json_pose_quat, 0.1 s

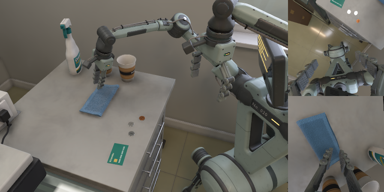R 639 -454 67, 18 -22 -96, 20 -95 25, 23. L 405 -42 256, 0 0 -100, 0 -100 0, 116. Camera 807 368 690, -33 -68 -65, -90 43 0
{"right": {"position": [0.639, -0.454, 0.067], "rotation": [0.119, 0.984, 0.109, 0.080], "gripper": 0.023}, "left": {"position": [0.405, -0.042, 0.256], "rotation": [0.000, 1.000, 0.000, 0.000], "gripper": 0.116}}

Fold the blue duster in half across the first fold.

{"right": {"position": [0.624, -0.461, 0.068], "rotation": [0.074, 0.995, -0.011, 0.069], "gripper": 0.026}}
